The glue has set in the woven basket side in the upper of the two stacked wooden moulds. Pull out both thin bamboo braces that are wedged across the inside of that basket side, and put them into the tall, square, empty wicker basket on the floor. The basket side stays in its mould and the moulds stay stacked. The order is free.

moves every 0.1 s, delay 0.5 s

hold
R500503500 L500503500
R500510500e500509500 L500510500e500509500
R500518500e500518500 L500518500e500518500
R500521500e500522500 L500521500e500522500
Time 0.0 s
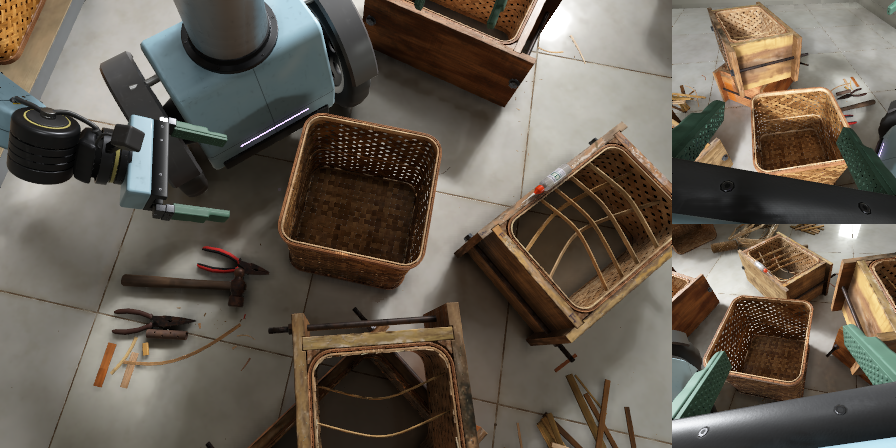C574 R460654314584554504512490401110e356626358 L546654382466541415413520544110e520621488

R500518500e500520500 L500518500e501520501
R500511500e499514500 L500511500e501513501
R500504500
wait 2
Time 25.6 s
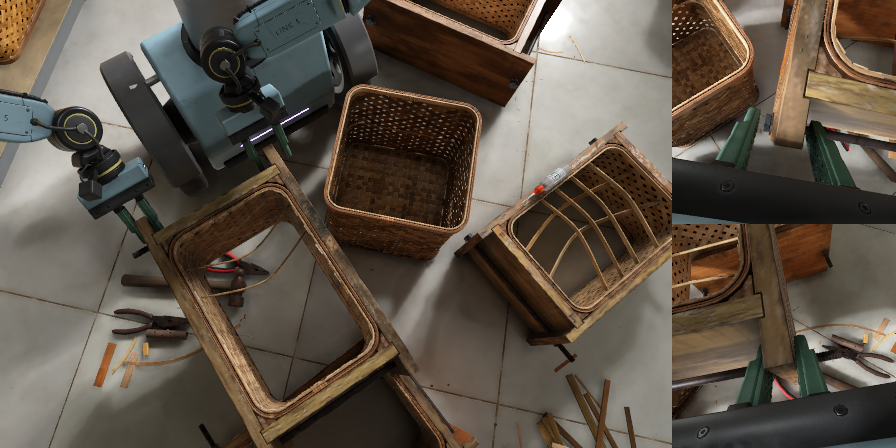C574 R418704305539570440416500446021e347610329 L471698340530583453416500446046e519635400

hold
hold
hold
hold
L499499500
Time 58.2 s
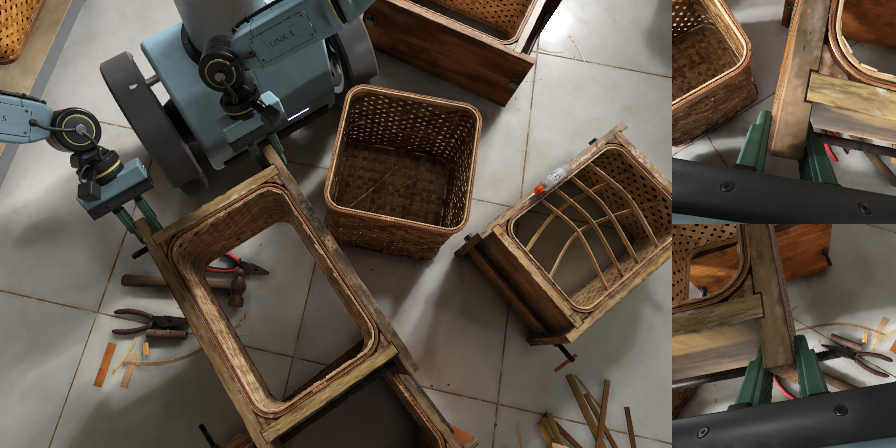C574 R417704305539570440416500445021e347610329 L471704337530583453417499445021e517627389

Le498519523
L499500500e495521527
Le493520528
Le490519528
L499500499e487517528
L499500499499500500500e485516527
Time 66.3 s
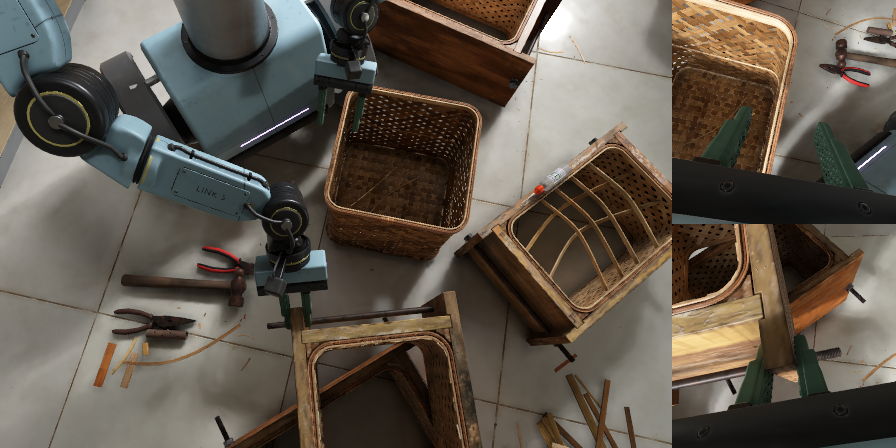C574 R483704266507572431400500490021e419627324 L501712363488578439402499519061e551629444

hold
L500500499
L500500498
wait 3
R498499495498504500540
R499498501498504500540
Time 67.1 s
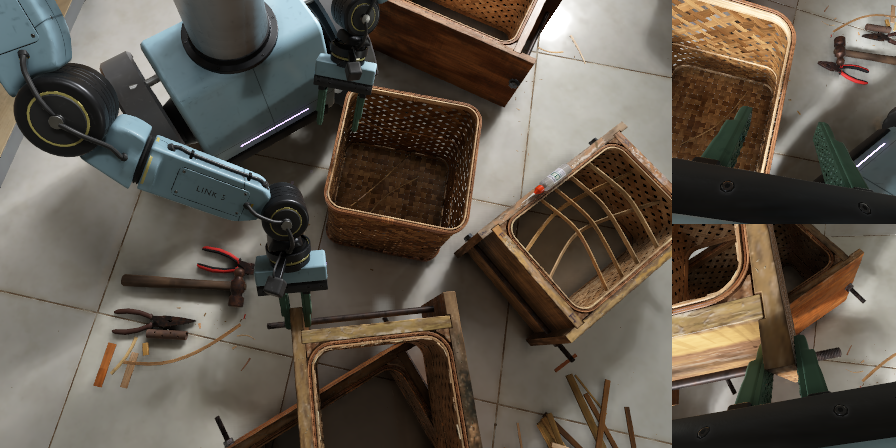C574 R483704266507572431400500490021e419627324 L501712363488578439402499519061e551629444

R499498503499503500538
R500500506
R498497504
R498492506499501500500
R495485509
R490480511499500500500 L500501500
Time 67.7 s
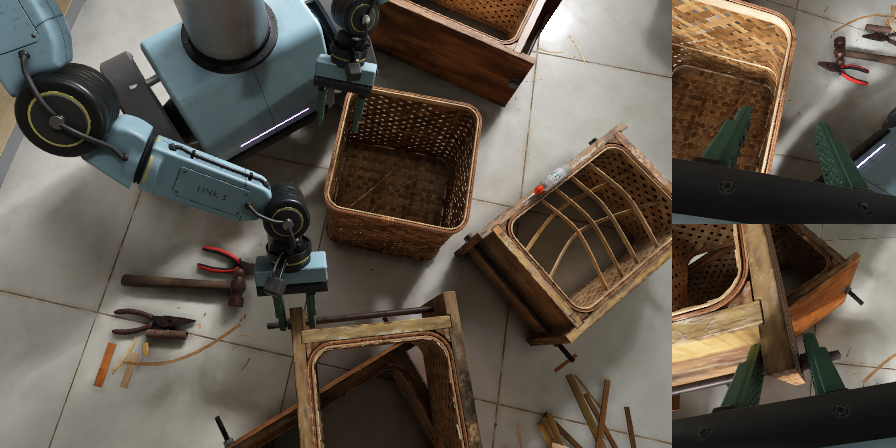C574 R484703267506571430400500492052e419627325 L501712363488578439402499519061e551629444

R483475512498500500500 L500505499
R476472511496500500500 L499510497
R469472510495500500500 L498517493501501499500
R463474509495500500500 L498523491
R461474508494500500500 L497527488
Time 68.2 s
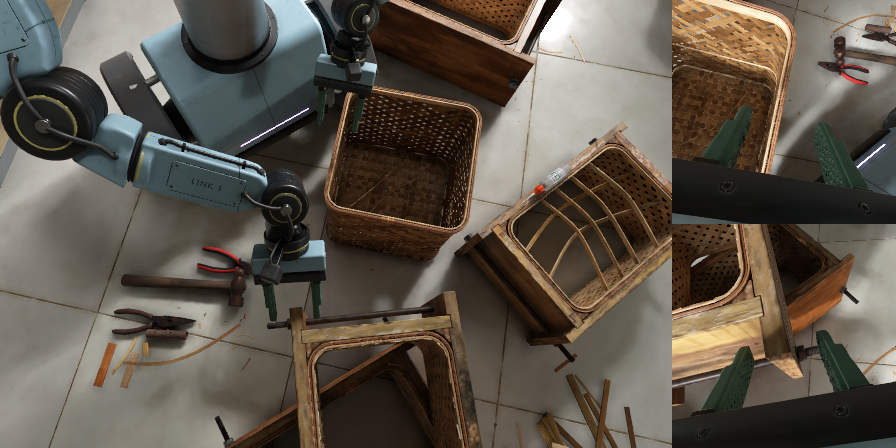C574 R480695271505570429400500493061e412627322 L501713363488578439402499519061e551630444

R462475508494500500500 L497527487501500500500
R466477507494500500500 L497522487
R470481505495501500500 L498517489
R479486504497501500500 L498512493
R487491502498500500500 L499507495
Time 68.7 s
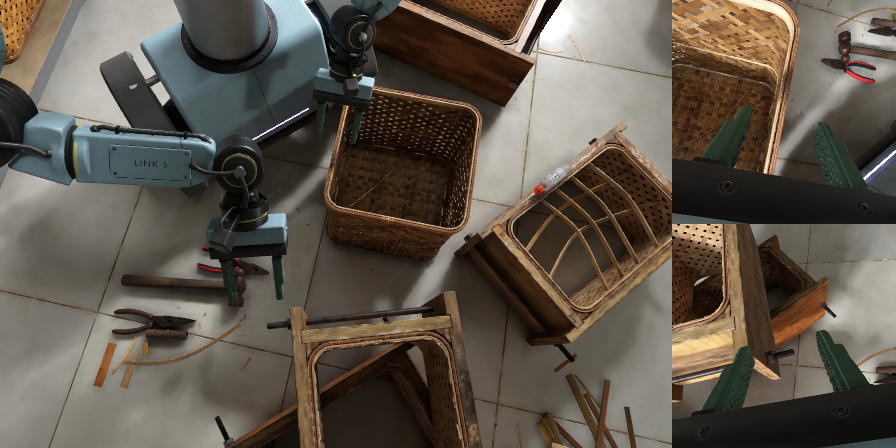C574 R464682276506564423400500493061e390624318 L500723359488579440402500520061e545634439

R493496501
hold
R500500500
L500501500500500500494
hold
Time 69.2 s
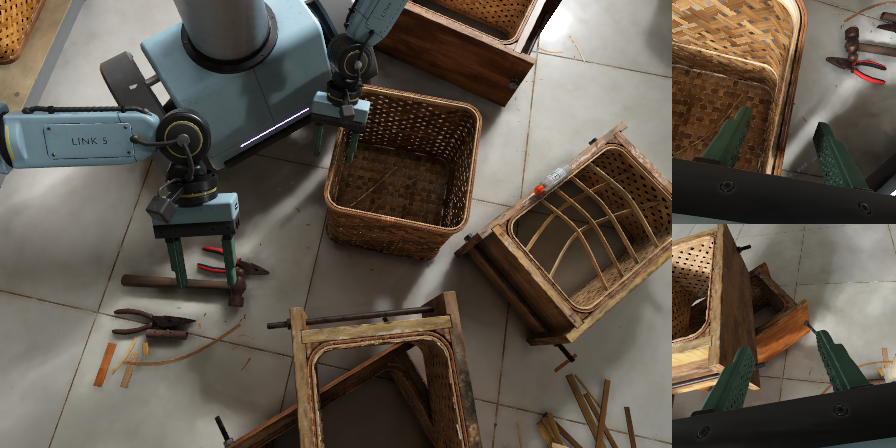C574 R451672279506558419400500493061e376620318 L499731354488580441402500520061e538638432

L500500500500500500494
hold
L500500500500500500494
hold
L500500500500500500494
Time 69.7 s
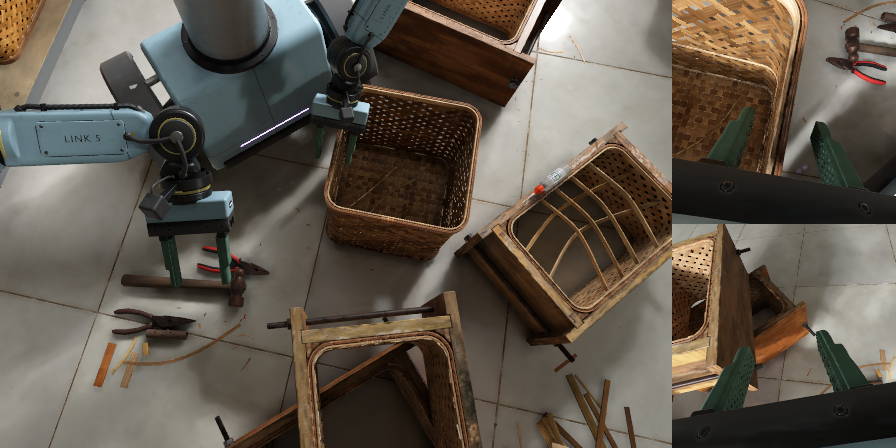C574 R450672279506558418400500493061e376619318 L499732353488580441402500520055e538638432

hold
L500500500500500500494
hold
L500500500500500500494
hold
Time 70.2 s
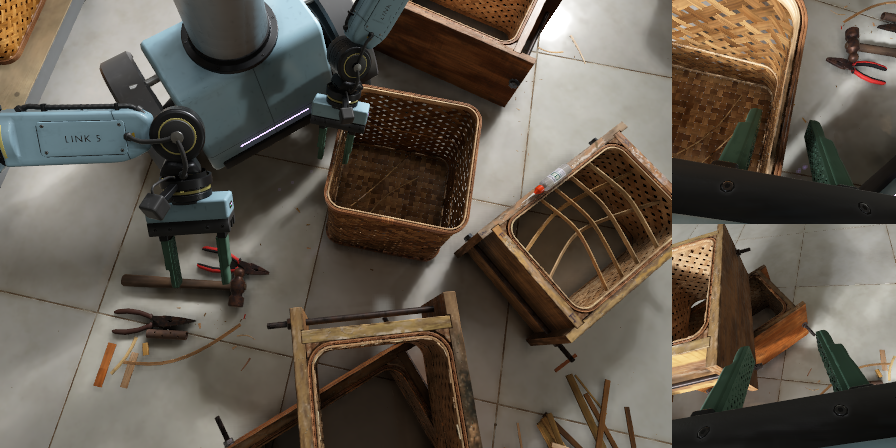C574 R450672279506558418400500493061e376619318 L499731353488580441402500520037e538638432

L500500500500500500494
hold
L500500500500500500494
hold
L500500500500500500495
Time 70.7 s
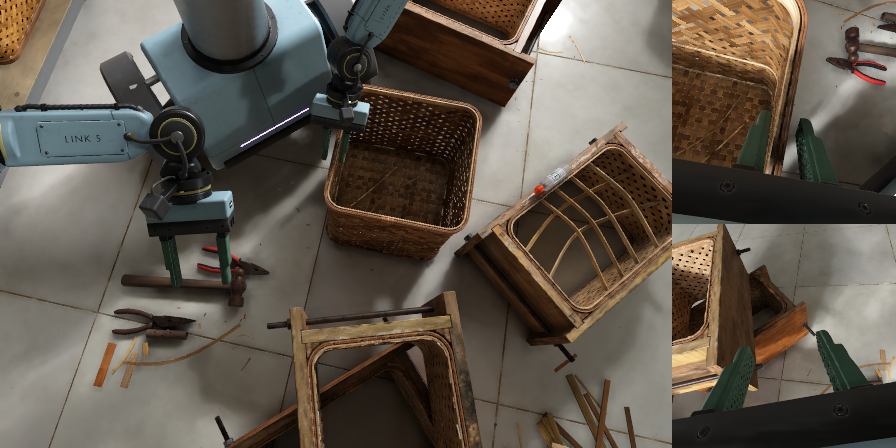C574 R450672279506558418400500493061e376619318 L499731353488580441402500520025e538638432

hold
L500500501500500500497
hold
L500500501500499501497
L500500500
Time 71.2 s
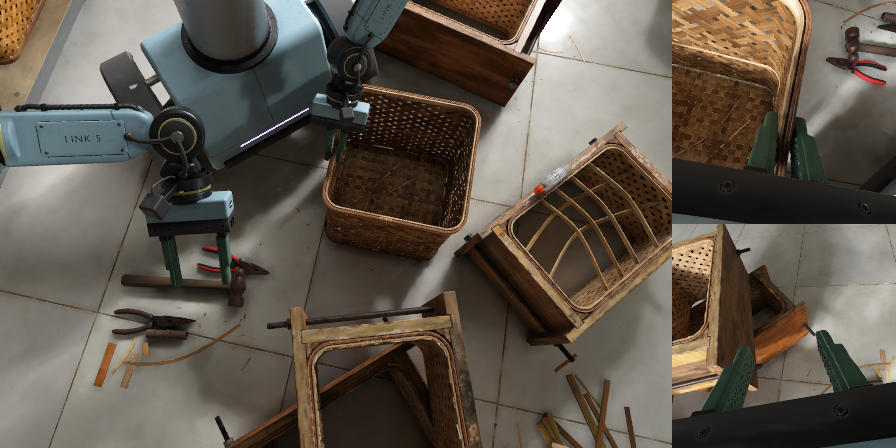C574 R450672279506558418400500493061e376619318 L499731353488580441402500520010e538638432

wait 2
L500497500
L499494500
L498490498500500501500
L496487495
L490488490
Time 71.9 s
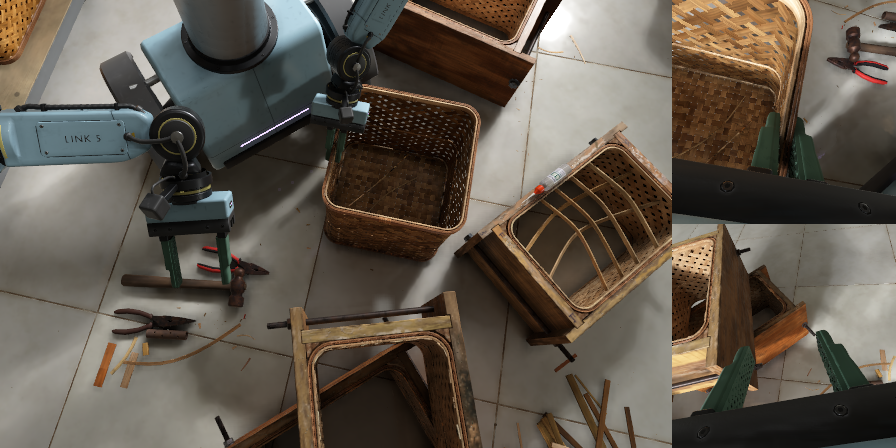C574 R450672279506558418400500493061e376619318 L499731353488580441402501520010e538638432

L483489486
L476492480
L473496477499500498500
L470499477e474509482
L473501478e474508482
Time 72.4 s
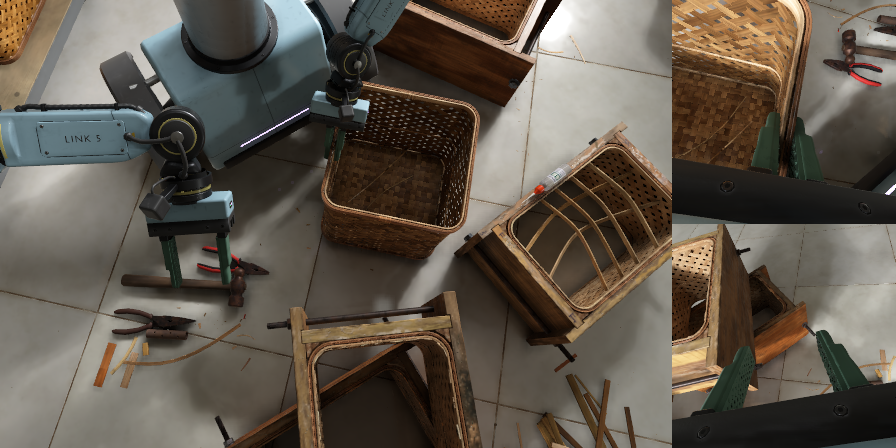C574 R450672279506558418400500493061e376619318 L498727352487580441402499520010e540636431

L478505483e476506484
L484508487e479505487
L491510493e483504492
L496510497e487503496
L500509499e491502498
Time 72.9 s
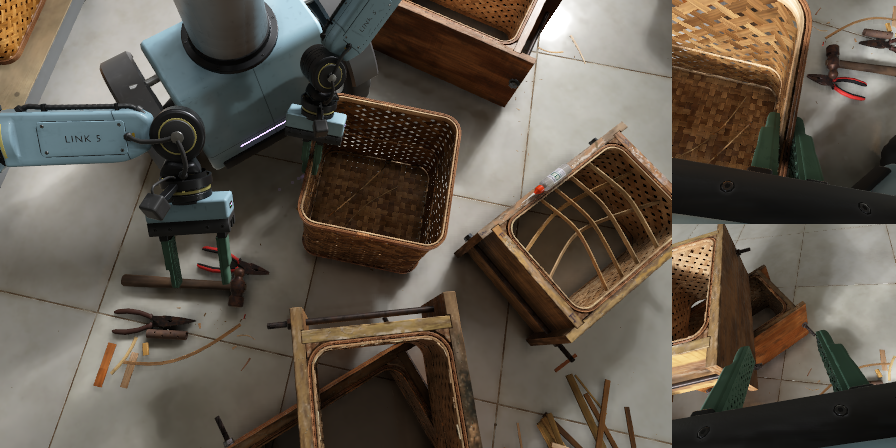C574 R450672279506558418400500493061e376619318 L484725341487580441402499519010e530640421

L500507500500500499540e494502499
L501504501500500500540e497501500
L500501501500500500540e499500500
L500500500500500500527
hold
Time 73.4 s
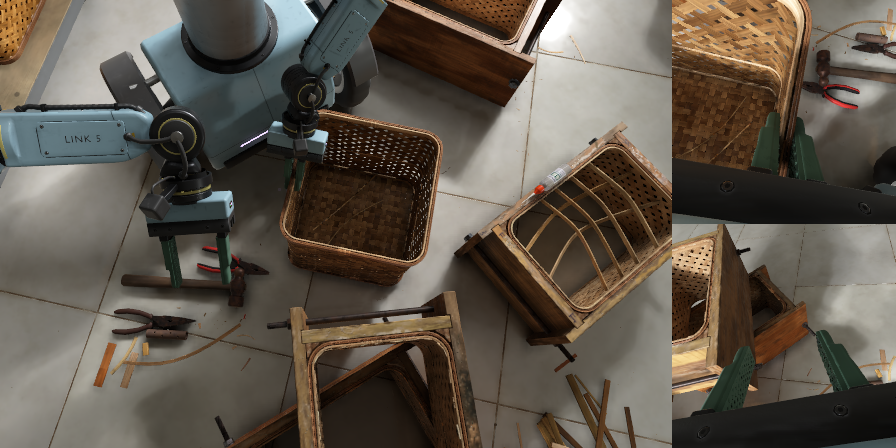C574 R450672279506558418400500493061e376619318 L478730336488579441402500520010e521642416

hold
hold
hold
L500495501
L501489503
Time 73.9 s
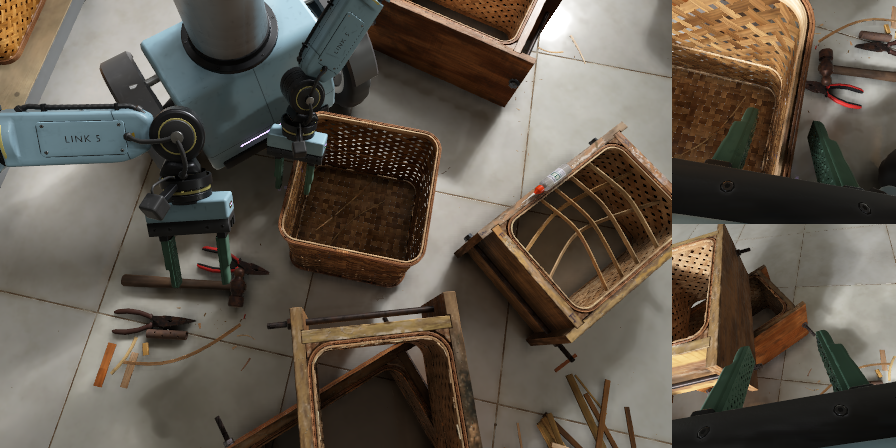C574 R450672279506558418400500493061e376619318 L478731336488579440402500520055e521642416

L502480505
L503473507499499500500
L504466510497496500500
L507462513495494500500
L510461515492492501500
L513462517490489501500
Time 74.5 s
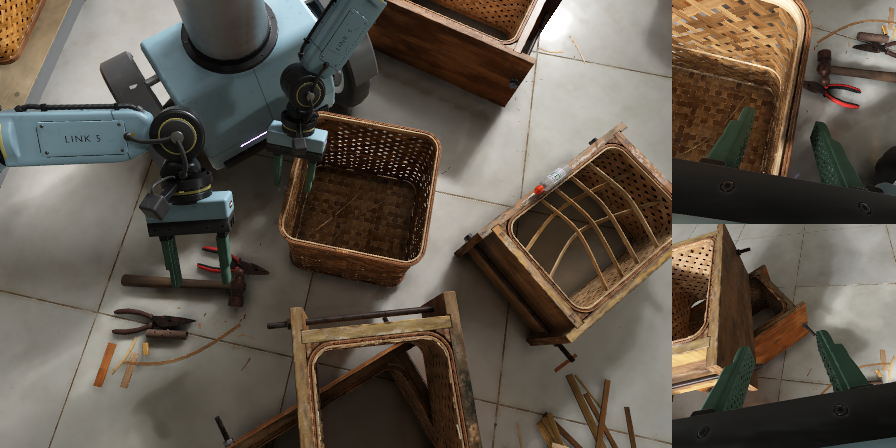C574 R450672279506558418400500493061e376619318 L478726337488579440402500520055e525641418

L514463519489488500500e505503543
L514463518488488500500e502502541
L513466516489488500500
L511471514490490500500
L508480510493493500500
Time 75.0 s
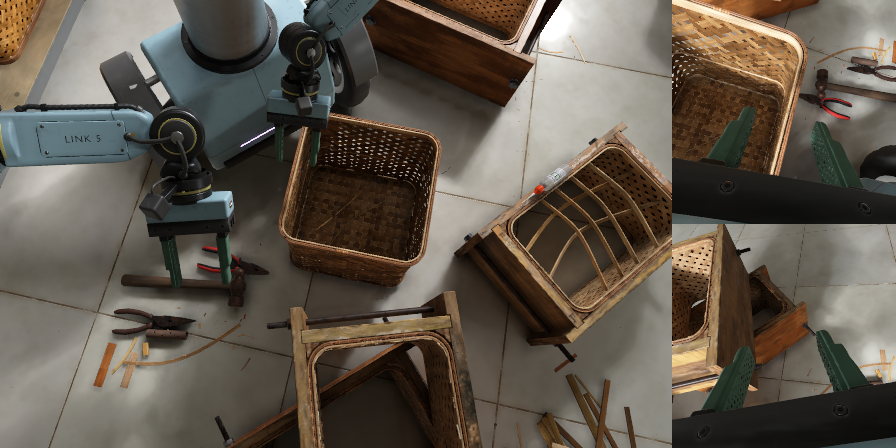C574 R450672279506558418400500493061e376619318 L483706345495572431400500507055e535640432

L505487506496495500500
L503493502
L501499501499499500500
hold
hold
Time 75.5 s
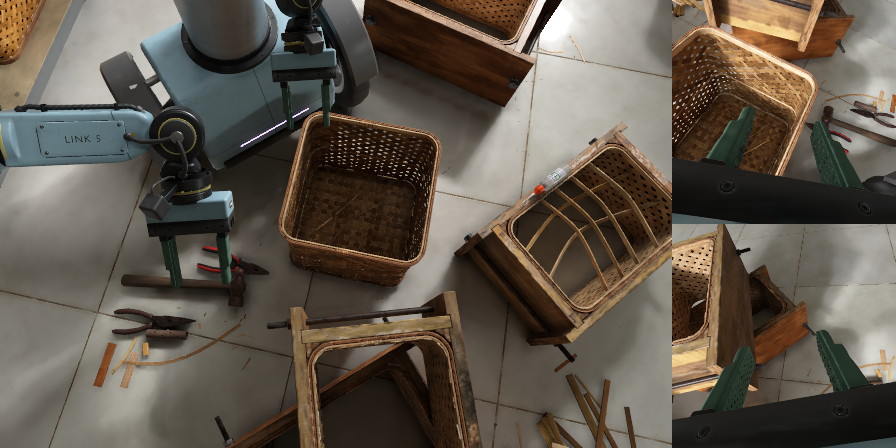C574 R450672279506557418400500493061e376619318 L489690353509559420401500489055e536639449

L500500500
hold
hold
hold
hold
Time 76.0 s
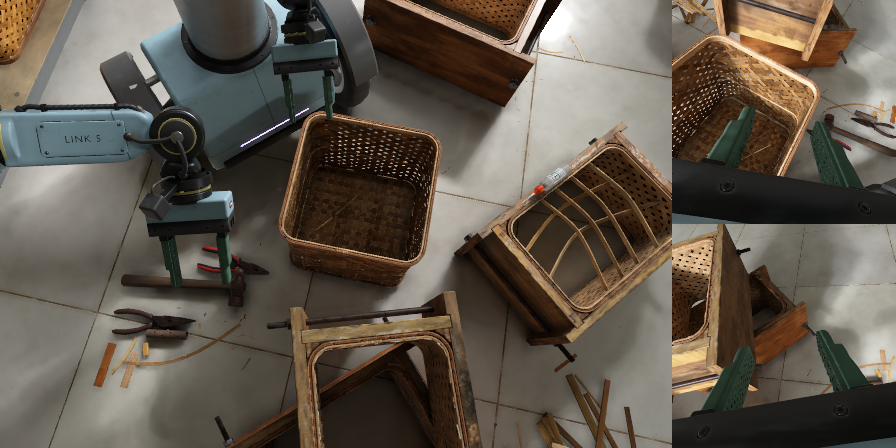C574 R450672279506558418400500493061e376619318 L490688354511557419401499486055e536639450

hold
hold
hold
hold
hold
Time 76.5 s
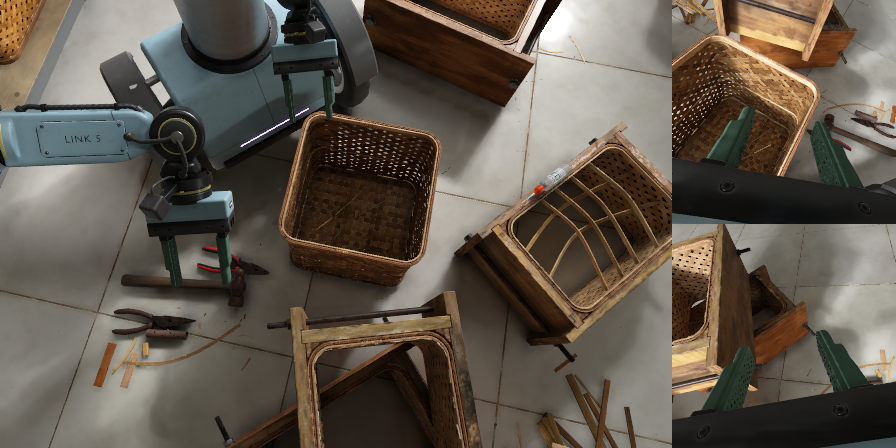C574 R450672279506558418400500493061e376619318 L490688354511557419401499486055e536639450

hold
hold
hold
hold
hold
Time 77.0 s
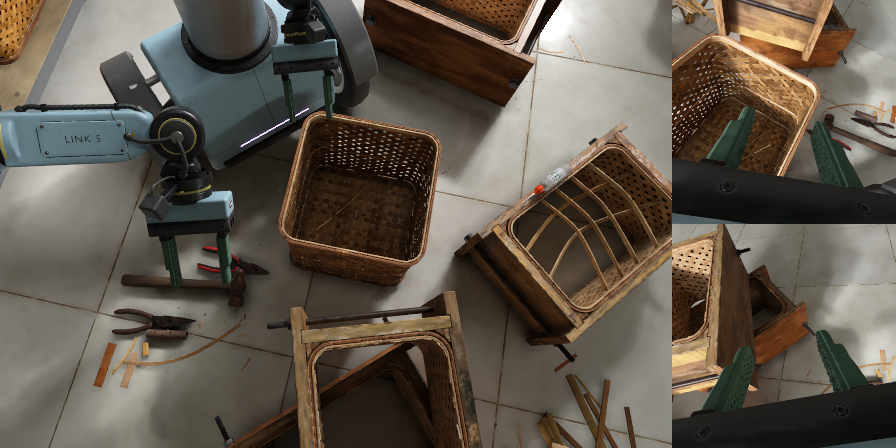C574 R450672279506558418400500493061e376619318 L490688354511557419401499486055e536639450

done
